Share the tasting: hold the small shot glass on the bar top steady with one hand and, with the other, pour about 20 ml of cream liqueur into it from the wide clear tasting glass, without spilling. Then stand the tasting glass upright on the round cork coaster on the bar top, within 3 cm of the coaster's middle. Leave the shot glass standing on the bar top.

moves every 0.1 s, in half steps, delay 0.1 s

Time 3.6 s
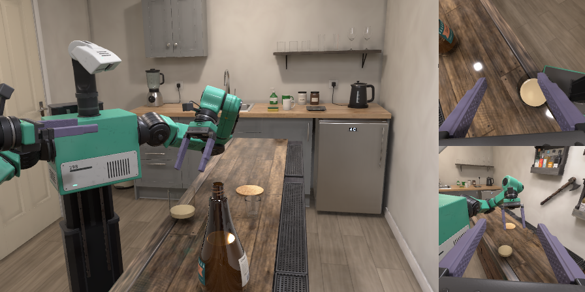C514 R424539460568507573573503432080e342586448 L476585509468577445419508558080e488585596

L511524524503494508500e470510528
L509522523503494506500e473504525
L509520523503494504500e475502525
L507518521504494502500e477500521
L506514519504494502500e482498518
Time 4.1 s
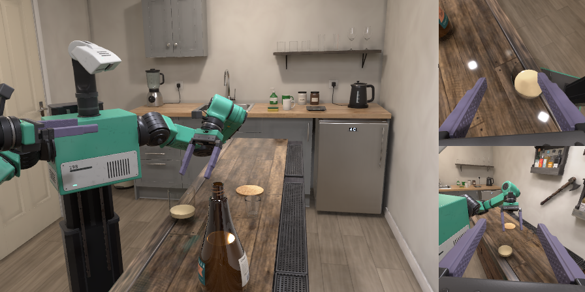C514 R424539460568507573573503432080e342586448 L479591514466576444416502554080e480587603

L504510517e484496516
L504508515502498502500e486496512
L503506510502498500500e491496509
L501504506502498500500
hold
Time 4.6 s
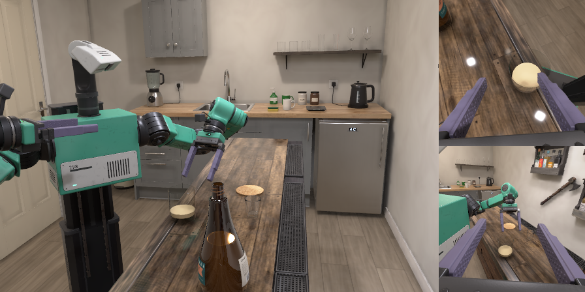C514 R424539460568507573573503432080e342586448 L480593517467577445414500552080e477586606

L498498502
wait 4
L498498502
L496498503
hold
L498498502
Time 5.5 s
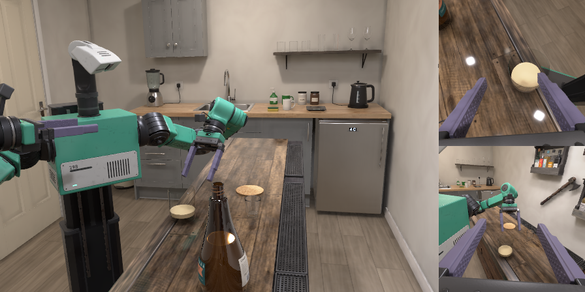C514 R424539460568507573573503432080e342585448 L480593518467577445414500551080e477587606

hold
hold
R505502507 L495510493500500500460
R515506512 L490524485500498500460
R529514522498502502500 L484542472500496500460
R544522532 L481554463500496500463
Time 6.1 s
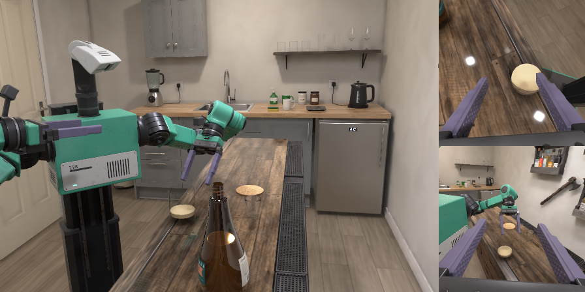C514 R427541462568508573573503431080e343586448 L478598514467577445414499550045e477587606

R561530542498504502500 L482550467
R572536548498506504500 L485538476
R576538550498506504500 L490524485e501512496
R574538550498506504500 L493512493498500498462e499516494
R570538547498508504500 L496504498e499510496
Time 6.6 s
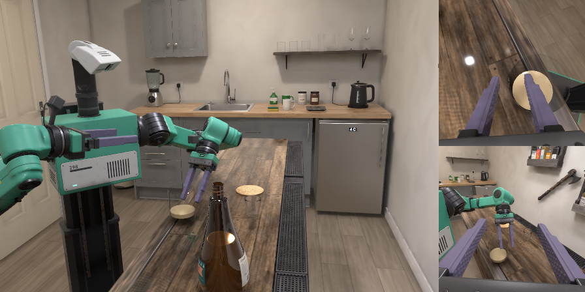C514 R446550474571511570570504429080e351590448 L475607508468577444413500550010e477588605

R565538545495508505500
R554534537495508505500
R541528526495508505500
R526520516498508504500
R513512508498506502500
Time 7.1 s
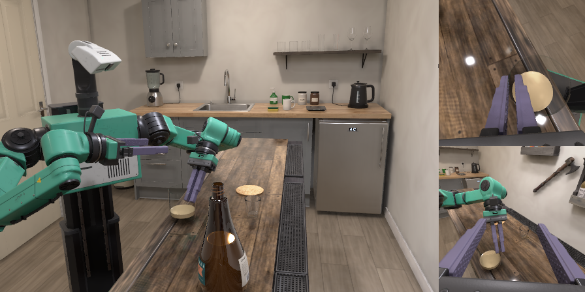C514 R460559483574517565565505424080e357591448 L474607508468577445413500550009e477588605

R503506504
hold
hold
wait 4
R496498501
hold
